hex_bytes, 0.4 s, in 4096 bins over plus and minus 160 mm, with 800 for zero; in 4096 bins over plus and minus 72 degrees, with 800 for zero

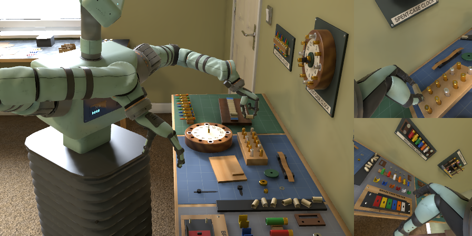R -36 477 805, 0 100 0, 87 -1 -48, 81, tips 13 -10 103, 18 89 104, 3 90 105. L 283 641 1390, -1 95 -31, -100 1 6, 10, tips 13 -22 104, 13 -51 105, 5 -37 55. Base. Camera 753, 0 42 91, 100 1 0

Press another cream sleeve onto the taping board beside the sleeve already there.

8008008008008008000008008008008008008008008008002BC90865A7F97FE7E8FFF800800800800800800800800800800800800
